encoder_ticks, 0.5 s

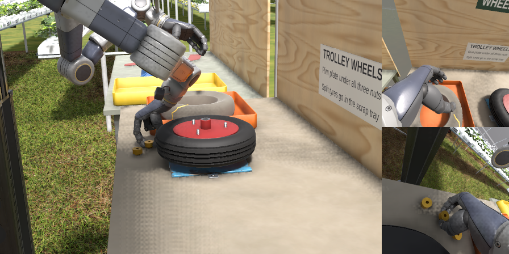R joints 5 55 -99 67 99 -68 -94, 301 67 15, 1 0 -100, -87 50 -1, 19, tips 16 31 123, 24 65 125, 6 65 124, -9 41 61, -21 40 56. L joints 82 22 -45 107 61 -82 10, 460 312 241, 23 -64 -73, -96 -27 -6, 65, tips 15 -7 124, 21 -87 125, 4 -87 126, -13 -87 122, -28 -89 109. Torso joints 717. Base. Camera 290 -1253 457, 9 95 -29, 99 -11 -3
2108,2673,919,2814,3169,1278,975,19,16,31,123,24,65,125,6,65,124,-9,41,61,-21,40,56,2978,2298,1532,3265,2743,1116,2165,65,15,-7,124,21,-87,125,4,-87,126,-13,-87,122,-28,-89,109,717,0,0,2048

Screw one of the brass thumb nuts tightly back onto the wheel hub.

2108,2672,919,2813,3169,1278,973,4,18,56,113,22,51,120,5,52,119,-10,41,57,-21,41,52,2978,2298,1532,3265,2743,1116,2165,65,15,-7,124,21,-87,125,4,-88,126,-13,-87,122,-28,-89,109,717,0,0,2048
